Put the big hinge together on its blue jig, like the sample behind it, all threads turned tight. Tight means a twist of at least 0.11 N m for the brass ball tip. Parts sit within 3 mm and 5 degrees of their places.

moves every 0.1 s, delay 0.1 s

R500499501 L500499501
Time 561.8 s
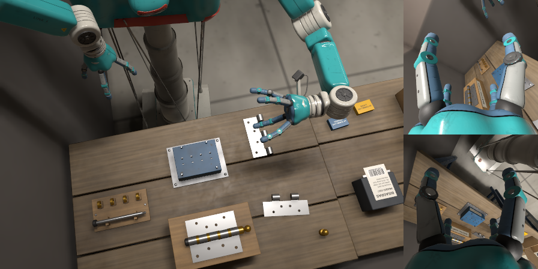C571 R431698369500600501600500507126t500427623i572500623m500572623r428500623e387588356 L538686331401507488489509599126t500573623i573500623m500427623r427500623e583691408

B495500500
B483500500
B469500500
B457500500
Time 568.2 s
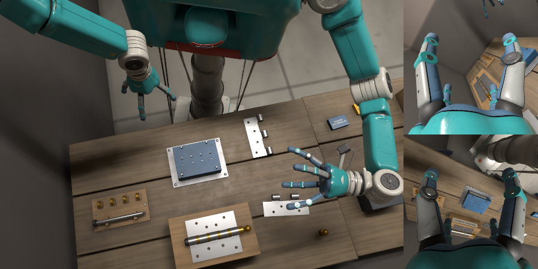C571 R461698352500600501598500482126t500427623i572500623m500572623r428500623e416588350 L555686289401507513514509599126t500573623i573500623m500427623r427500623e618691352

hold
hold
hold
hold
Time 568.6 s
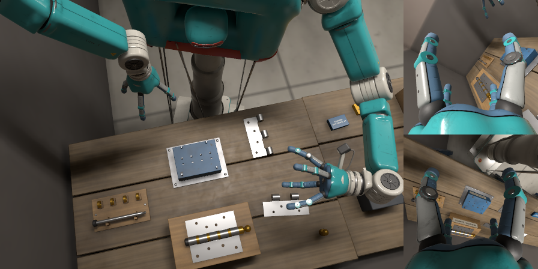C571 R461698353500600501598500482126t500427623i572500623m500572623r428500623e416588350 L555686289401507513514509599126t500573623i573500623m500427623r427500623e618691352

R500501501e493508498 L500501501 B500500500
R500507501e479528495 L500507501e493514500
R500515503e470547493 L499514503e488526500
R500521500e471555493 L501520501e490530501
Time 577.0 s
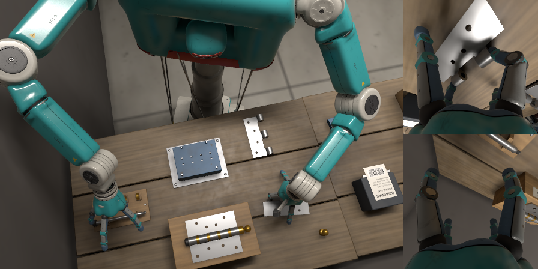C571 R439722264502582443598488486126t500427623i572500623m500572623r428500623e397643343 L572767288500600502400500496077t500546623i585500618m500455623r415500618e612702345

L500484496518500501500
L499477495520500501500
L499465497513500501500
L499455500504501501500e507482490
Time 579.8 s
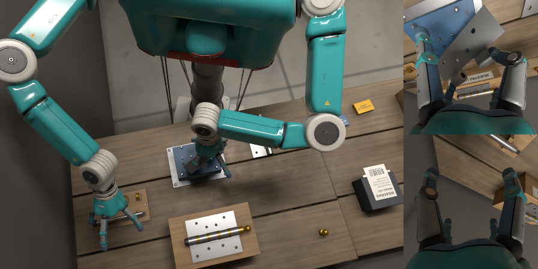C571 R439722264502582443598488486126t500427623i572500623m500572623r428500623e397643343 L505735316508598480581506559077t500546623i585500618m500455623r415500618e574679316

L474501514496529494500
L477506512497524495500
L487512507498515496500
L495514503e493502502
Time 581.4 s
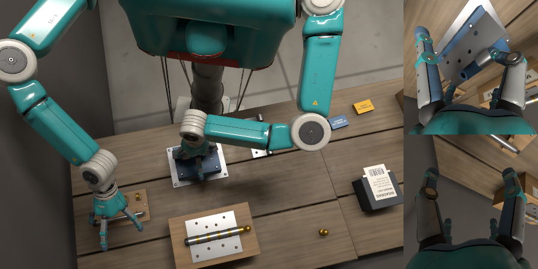C571 R439722263502582443598488486126t500427623i572500623m500572623r428500623e397643343 L495742321499600498598501521077t500546623i585500618m500455623r415500618e565679316

L502501504509500502500
L501501505505500501500
L501500505
hold
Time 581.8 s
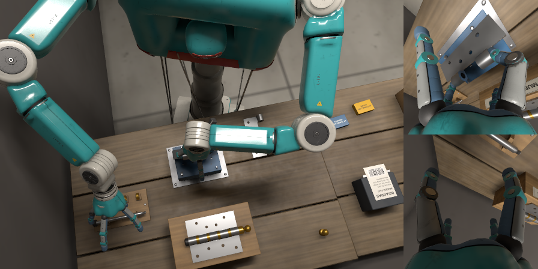C571 R439723263502582443598488486126t500427623i572500623m500572623r428500623e397643343 L496743321496600508598502521076t500545622i585500618m500455623r415500618e569680316

hold
hold
L499496513
L498492519
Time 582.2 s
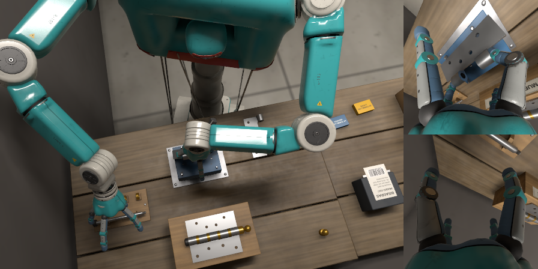C571 R439723263502582443598488486126t500427623i572500623m500572623r428500623e397643343 L495742322496600508598502521076t500545622i585500618m500455623r415500618e569680316

L499496516
L500503509
L501507505
L501510504502500500500
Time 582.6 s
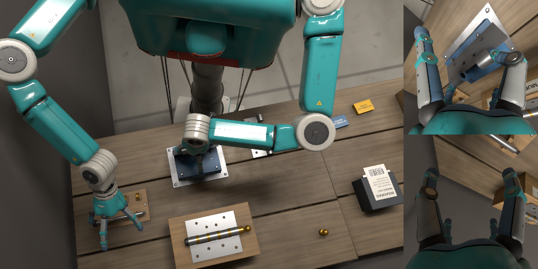C571 R439722264502582443598488486126t500427623i572500623m500572623r428500623e397643343 L495740324495600508598503521076t500545622i585500618m500455623r415500618e568680316

L501512504506500500500m500544484
L501513504510500501500
L501514504513500501500
L501516504514500501500
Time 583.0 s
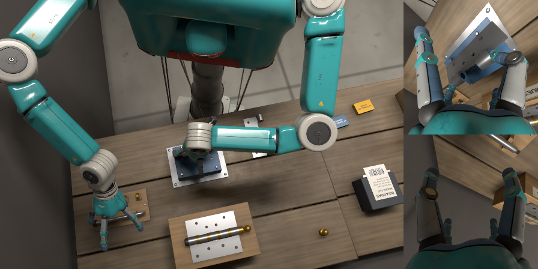C571 R439722264501582443598489486126t500427623i572500623m500572623r428500623e397643343 L495741323493598517598503521076t500544622i585500618m500455622r415500618e570681317

L501519504516500501500
L501522505517500501500
L501524508512501501500
L500524512
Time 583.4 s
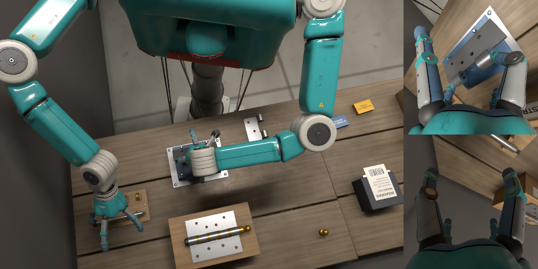C571 R439723263501582443598489486126t500427623i572500623m500572623r428500623e397643343 L496745318489593536598503522076t500544622i585500618m500454622r415500618e570684318

L499521516
L498518519
L497514520
hold
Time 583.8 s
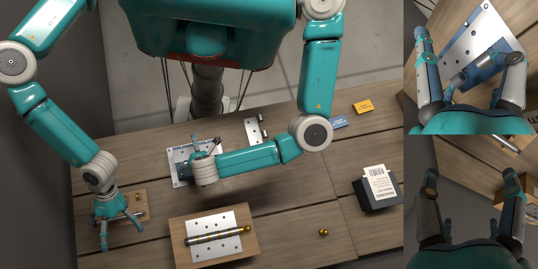C571 R439723263501582443598489486126t500427623i572500623m500572623r428500623e397643343 L497750316489592537598503522076t500543622i585500618m500453622r415500618e569686319

hold
hold
hold
hold
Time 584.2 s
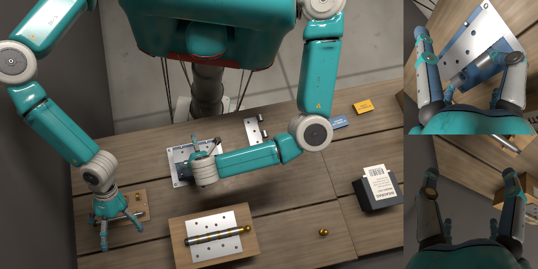C571 R439723263501582443598489486126t500427623i572500623m500572623r428500623e397643343 L497750316489592537598503522076t500543622i585500618m500453622r415500618e569686319

L497504517
L497500511
L497495507
L498490503
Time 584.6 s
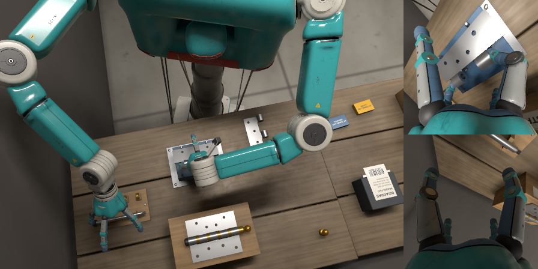C571 R439723263502582443598488486126t500427623i572500623m500572623r428500623e397643343 L497749316489592538598502521076t500544622i585500618m500454622r415500618e569686319

L498485502500500499500
L499480502
L499478505
L499480510
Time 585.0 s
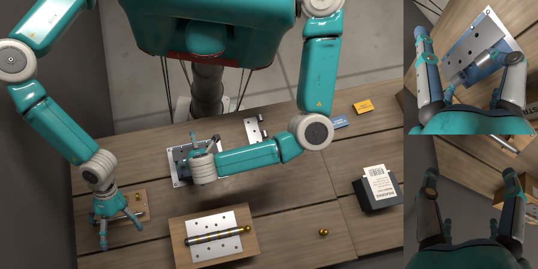C571 R439722264502582443598488486126t500427623i572500623m500572623r428500623e397643343 L496743317490592539598502521076t500544622i585500618m500454622r415500618e569684318

L498482512e502492496
L498485510
L499491506
hold
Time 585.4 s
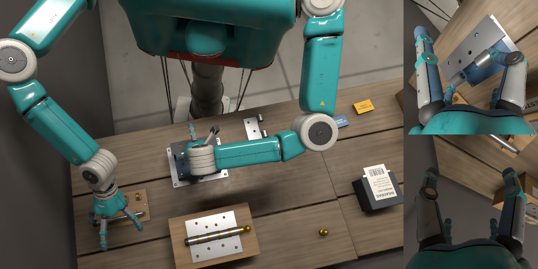C571 R439722264502582443598488486126t500427623i572500623m500572623r428500623e397643343 L495737321490592538598501521076t500544622i585500618m500454622r415500618e570681316

hold
hold
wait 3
L501502502
L501507502500500501500
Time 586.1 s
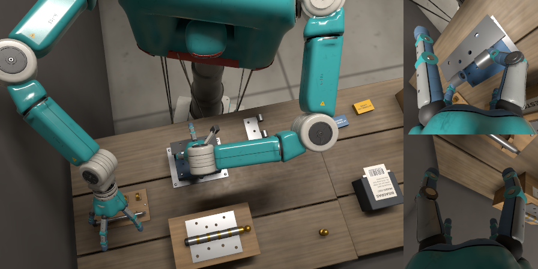C571 R439722264502582443598488486126t500427623i572500623m500572623r428500623e397643343 L495737321490592538598501521076t500544622i585500618m500454622r415500618e570681316

L501509502
L501507502500499501500
L501505501
L501505501
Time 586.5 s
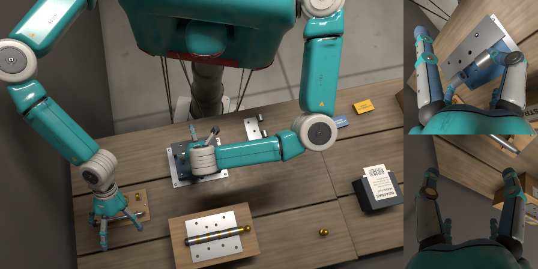C571 R439722264502582443598488486126t500427623i572500623m500572623r428500623e397643343 L496741321489592538597503522076t500544622i585500618m500454622r415500618e570683317

L500505501
L500504501
L500504501
L500504501
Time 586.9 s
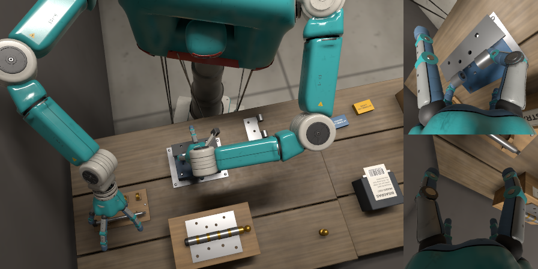C571 R439722264502582443598488486126t500427623i572500623m500572623r428500623e397643343 L496745321489592538597503522076t500544622i585500618m500454622r415500618e570684318

L500504500
L501505499
L501506498
L501507499
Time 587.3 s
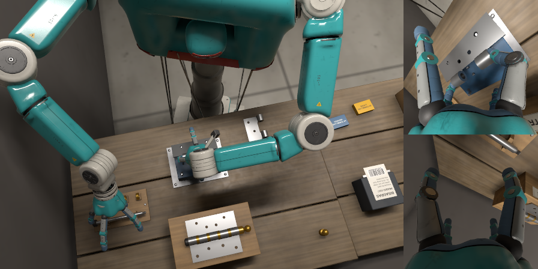C571 R439722264502582443598488486126t500427623i572500623m500572623r428500623e397643343 L496748321489592538598503522076t500544622i585500618m500454622r415500618e569686319

L501507499500500500500
L501507500
L501506500
L500505501
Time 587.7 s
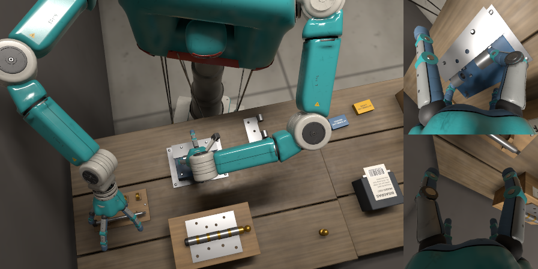C571 R439722264502582443598488486126t500427623i572500623m500572623r428500623e397643343 L496751320489592539598503521076t500544622i585500618m500454622r415500618e569687320

L500502501
hold
hold
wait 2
Ri502500499r498500499
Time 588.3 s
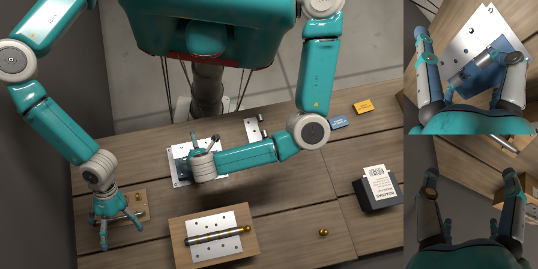C571 R439722264502582443598488486126t500427623i572500623m500572623r428500623e397643343 L496752320489591539598503522076t500544622i585500618m500454622r415500618e568688320

Ri508500496r492500496
Ri516500491r484500491
Ri516500491r484500491
hold
Ri510500493r490500493
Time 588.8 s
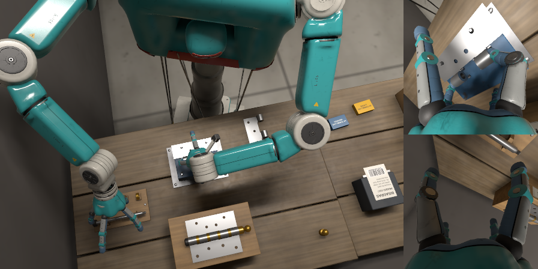C571 R439722264502582443598488486126t500427623i585500617m500572623r415500617e397643343 L496752320489591539598503522076t500544622i585500618m500454622r415500618e568688320

Ri507500494r493500494
hold
Ri502500498r498500498
R501501504501503500500t500508500m500492500 L500500502t500485498m500524496
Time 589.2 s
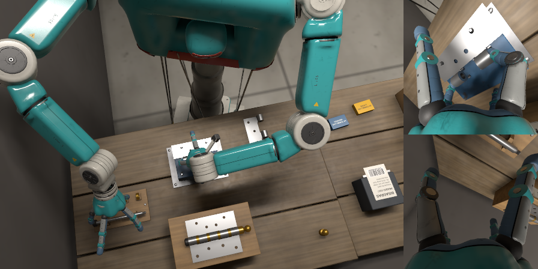C571 R439722264502582443598488486126t500427623i594500611m500572623r406500611e397643343 L496752320489591539598503522076t500544622i585500618m500454622r415500618e568688320

R502506508503509499500t500512500m500488500 Lt500499500m500500501
R504513512505515497500t500511500m500489500 Lt500502501m500499500
R504519516508521495500t500509499m500490499 Lt500503501m500498500
R504522520510526494500t500506500m500490500 Lt500503501m500498500
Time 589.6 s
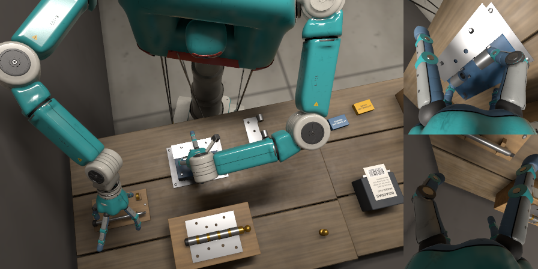C571 R439726266496585447595487473110t500438624i594500611m500561624r406500611e399645342 L496752320489592539598502522080t500546622i585500618m500452623r415500618e568688320

R505524521510528493500t500505500m500489500e514513494 Lt500508500i503500498m500494500r497500498
R506525521510528493500t500505500m500488500e515515494 Lt500511500i505500496m500490501r495500496
R505525521511528494500t500507500m500489500 Lt500508500m500490501
R504526522511528494500t500508500m500489500 Lt500502500i508500493m500497500r492500493
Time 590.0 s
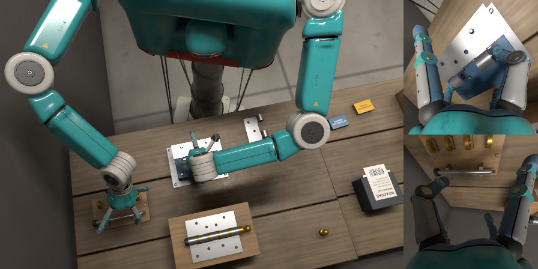C571 R441737275487592464575486436090t500446623i594500611m500549623r406500611e405651340 L496753320489592539598503522095t500554623i586500617m500446623r414500617e568687320

R504525521510528494500t500508500m500488500 Lm500502500
R505524520510527494500t500508500m500488500 Li509500493r491500493
R504522519510525494500t500507500m500488500 L500498501t500499500i506500495r494500495
R503519515507520495500t500511500m500489500 L501492501t500499500i505500496r495500496
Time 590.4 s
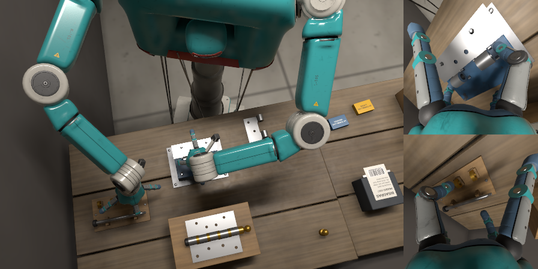C571 R443749285485598486540494409067t500455623i594500610m500536624r406500610e409661339 L496753320489592539598503522100t500557623i591500613m500443623r409500613e568688320

R501516510504512497500t500512500m500494500 L501482500499500500500i503500497r497500497
R501510505502506499500t500512500m500495500 L511477495495499500500
R501504503t500503499m500495498 L527479488489499499500i501500499r499500499
R501499501500500500500t500510496i500500499m500483493r500500499 L540482482485499499500
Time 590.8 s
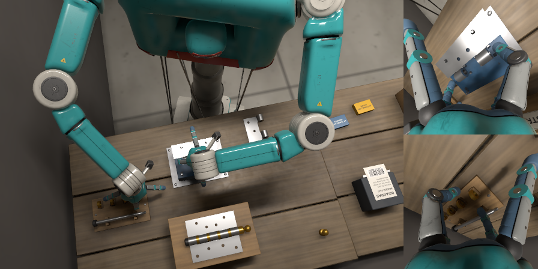C571 R444756289488599497520500402044t500469623i594500610m500526624r406500610e411668340 L498747319489593535597503522098t500556623i594500610m500444623r406500610e572685319

Rt500504500i502500498m500498500r498500498 L544482480483498499500
Rt500510498i501500499m500489496r499500499 L545483479482498499500i503500497r497500497
Rt500499502i503500497m500508503r497500497 L545483479481498499500
Rt500499501i502500498r498500498 L546483479481498499500
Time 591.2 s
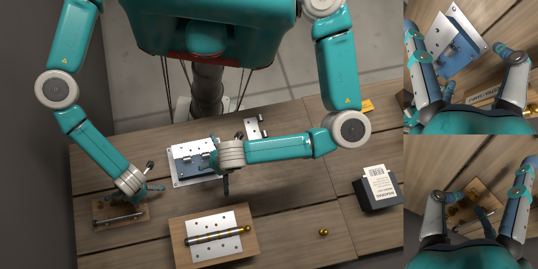C571 R444757289488599498520500402028t500476622i593500611m500517621r407500611e411668340 L516740309490599511597507523098t500556623i595500610m500444623r406500610e591677317

L546483479482498499500e541478509
Ri502500498r498500498 L546484479482498498500i503500497r497500497
Ri502500498r498500498 L545483479482499498500
Ri502500498r498500498 L545483480481499499500
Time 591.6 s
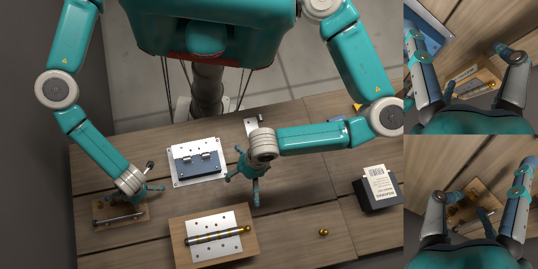C571 R444757289488599498520500402035t500475623i592500612m500524623r408500612e411668340 L536733299492598482597512523098t500556623i594500610m500444623r406500610e610668322

Ri502500498r498500498 L546484479481498499500
L544485480483498499500
L539486482484498499500
Ri504500497r496500497 L532488486487499499500
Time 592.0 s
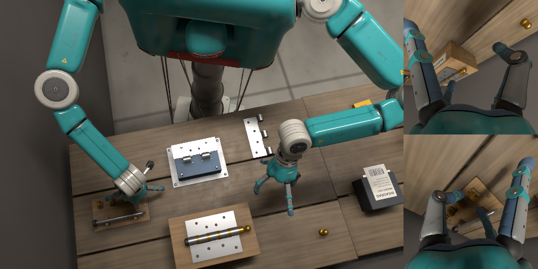C571 R444756289488599498520500402036t500475623i590500614m500524623r410500614e411668340 L556726289494590456596517521098t500556623i594500610m500444623r406500610e626661332

L523491490490499499500
L514494494494499499500
Ri503500497r497500497
Ri503500497r497500497
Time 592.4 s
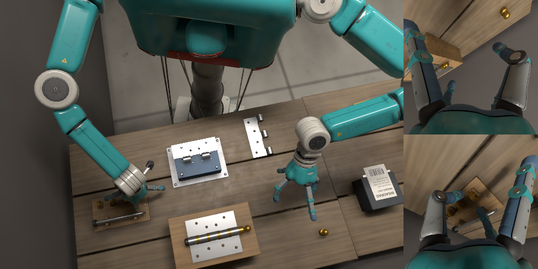C571 R444756289488599498520500402036t500475623i593500611m500524623r407500611e411668340 L567723284496582443596519520098t500556623i594500610m500444623r406500610e633658338

Ri503500497r497500497
hold
R500503500
R501510498
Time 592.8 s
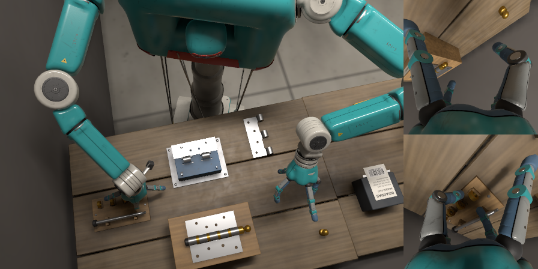C571 R444757289488599498520500402036t500475623i593500611m500524623r407500611e411668340 L567723283496582443596518520098t500556623i594500610m500444623r406500610e633658338

R502513498
R501513499
R500509500e506505500
Re503500499
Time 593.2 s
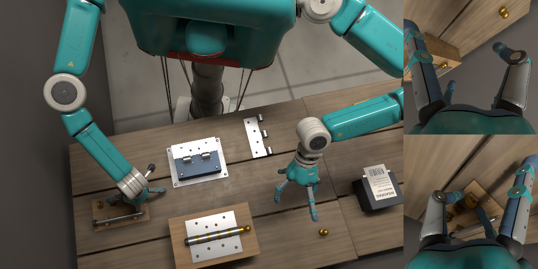C571 R445763288488599498520500402036t500475623i593500611m500524623r407500611e414672341 L567723283496582443596518520098t500556623i594500610m500444623r406500610e633658338

hold
hold
Rt500504500i503500497m500496500r497500497
Rt500511500m500488500
Rt500510500m500491500
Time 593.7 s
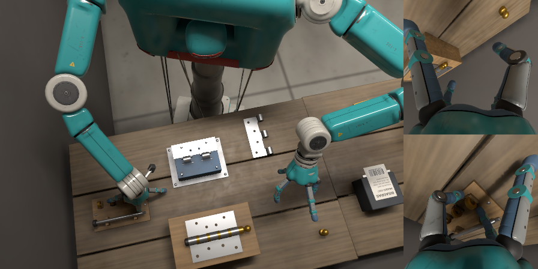C571 R445763288488599498520500402035t500476623i593500611m500524623r407500611e415672340 L567723283496582443596518520098t500556623i594500610m500444623r406500610e633658338

Rt500504499i503500498m500494498r497500498
Rt500506497i501500500m500489495r499500500
Rt500508495i497500502m500486493r503500502
Rt500509496i494500505m500488494r506500505
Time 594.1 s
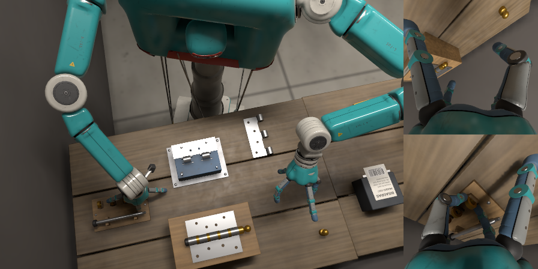C571 R445763288488599498520500402020t500483623i594500610m500517623r406500610e415672340 L567723283496582443596518520098t500556623i594500610m500444623r406500610e633658338

Ri494500505r506500505
R500497501t500509496i496500503r504500503
R500489501
R500478500
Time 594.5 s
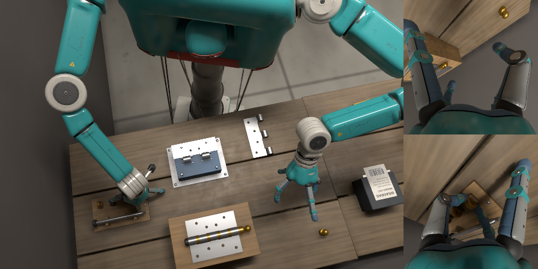C571 R445763288488599498520500402019t500483623i587500616m500516622r413500616e415672340 L567723283496582443596518520098t500556623i594500610m500444623r406500610e633658338

R501468501
R503462503
R511461506
R522465512e499476496
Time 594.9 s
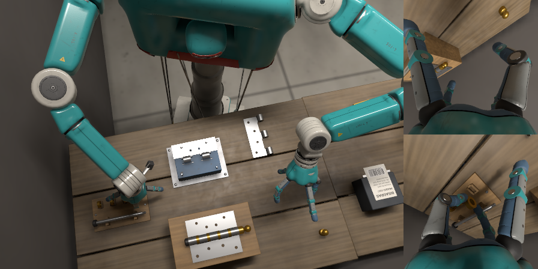C571 R445751289488599497520500402019t500483623i586500617m500516622r414500617e410664339 L567723283496582443596518520098t500556623i594500610m500444623r406500610e633658338

R533477518e509484494
R542489523501500500500e516494494
R546497525e523501493
R546499525e525503494
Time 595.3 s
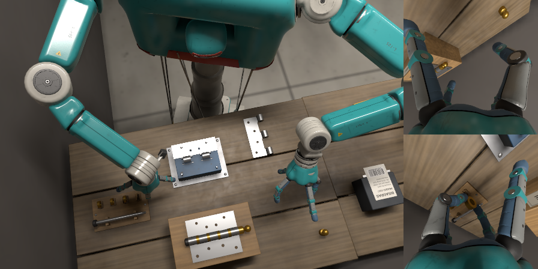C571 R458741296488599498520500402019t500484623i586500617m500516622r414500617e413657337 L567723284496582443596518520098t500556623i594500610m500444623r406500610e633658338

R546499526501500500500e527504495
R546499526e531504495
R546499525
R546499525
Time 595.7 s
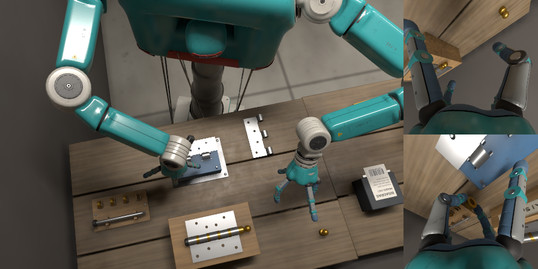C571 R478741307487599499520502402019t500484623i586500617m500516622r414500617e425658335 L567723283496582443596518520098t500556623i594500610m500444623r406500610e633658338

R546499525501500500500
R544498524
R540499522
R533501519
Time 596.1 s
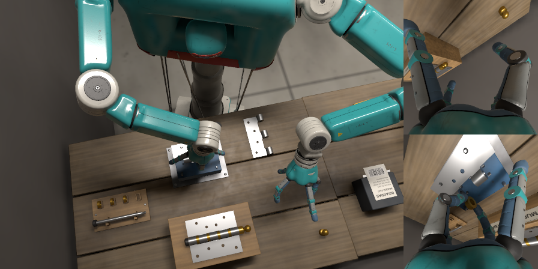C571 R498741317487599500520503402019t500484623i586500617m500516622r414500617e440661335 L567723283496582443596518520098t500556623i594500610m500444623r406500610e633658338

R520506512e522504503
R508510505e510506503
R502506501e503506502
R500501501e503502500
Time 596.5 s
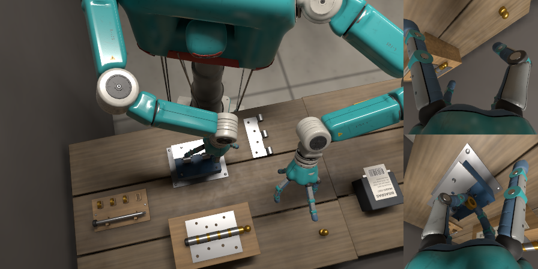C571 R508744322487599500520503402019t500484623i586500617m500516622r414500617e449663336 L567723284496582443596518520098t500556623i594500610m500444623r406500610e633658338

hold
hold
hold
hold
R499501499
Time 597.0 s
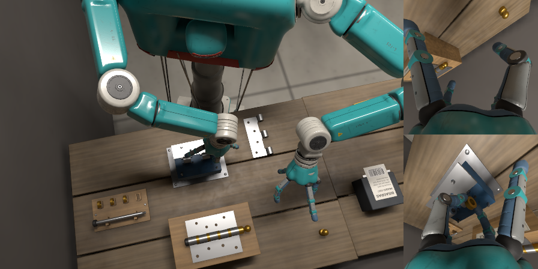C571 R508744322487599500520503402019t500484623i586500617m500516622r414500617e449664336 L567723284496582443596518520098t500556623i594500610m500444623r406500610e633658338

R499503498499501499500
R499507499
R499509500
R500509501
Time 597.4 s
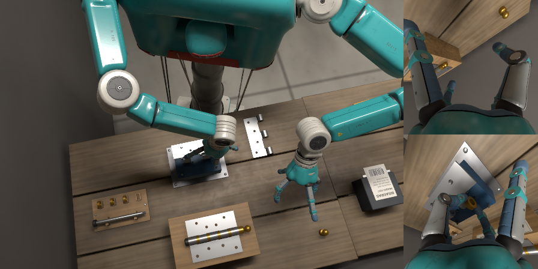C571 R508747322488599500519502402019t500484623i586500617m500516622r414500617e449665337 L567723283496582443596518520098t500556623i594500610m500444623r406500610e633658338

R500507501t500510495i499500501m500489495r501500501
R499505501
R498502500
R499500500
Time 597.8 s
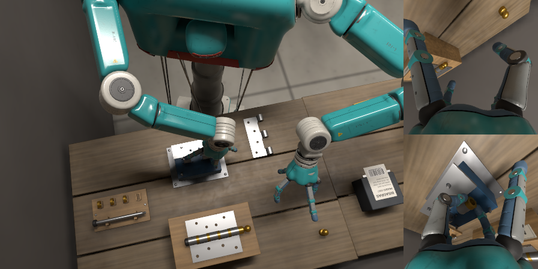C571 R507750322488599499519502402019t500484623i585500618m500516623r415500618e449667337 L567723283496582443596518520098t500556623i594500610m500444623r406500610e633658338

R499500500
R500501501
hold
hold
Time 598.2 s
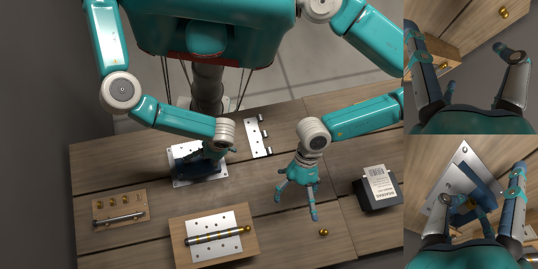C571 R507751322488599499519502402019t500484622i584500618m500516623r414500617e449668337 L567723284496582443596518520098t500556623i594500610m500444623r406500610e633658338

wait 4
Rt500505498m500494498r501500500
Rt500499500m500499500r501500500
Rt500498500m500501500r500500501
Rt500497500m500502499r498500499
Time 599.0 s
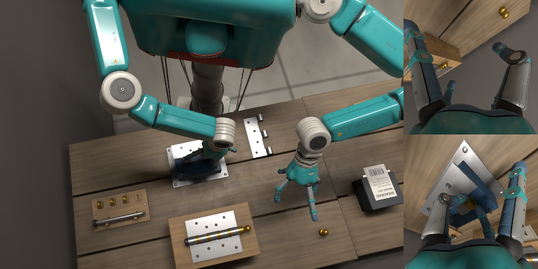C571 R507751322487599499519502402020t500484622i584500618m500517623r415500617e450668337 L567723284496582443596518520098t500556623i594500610m500444623r406500610e633658338

Rt500496500m500504499
Rt500493501i503500498m500507500r498500499
Rt500492501i506500496r495500496
Rt500492501r494500495
